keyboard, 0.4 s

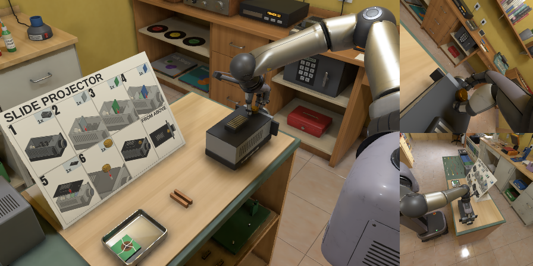R 161 563 839, 0 100 -1, 66 1 75, 36, tips 12 15 104, 20 64 105, 5 64 105, -8 34 55. Base. Camera 1483, 0 62 79, 100 0 0

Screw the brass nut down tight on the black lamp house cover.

> s1 q46
